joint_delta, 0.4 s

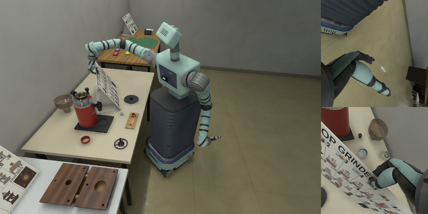R joints 58 96 -40 91 129 -107 69, 461 -473 969, -47 19 -86, 80 -31 -50, 0, tips 12 33 104, 17 43 104, 2 43 105. L joints -26 -2 23 84 29 -132 -25, -130 396 583, -89 44 7, 31 49 82, 81, tips 13 10 103, 18 -89 104, 3 -90 105. Torso joints 185. Base. Camera 882 800 1633, -52 -59 -62, -77 63 5

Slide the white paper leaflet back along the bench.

R451550507484516546430500t502518492i500490495m502492496 B500500500
